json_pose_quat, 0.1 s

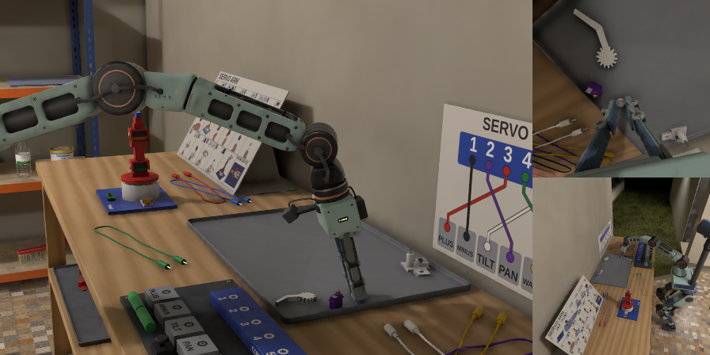R 724 -302 28, 27 -8 -96, 27 96 0, 18. Base. Camera 92 -1302 540, 39 88 -25, 91 -40 1
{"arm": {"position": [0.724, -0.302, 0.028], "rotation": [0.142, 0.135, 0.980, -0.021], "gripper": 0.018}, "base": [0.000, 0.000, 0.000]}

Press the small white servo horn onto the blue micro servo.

{"arm": {"position": [0.724, -0.299, 0.045], "gripper": 0.000}}
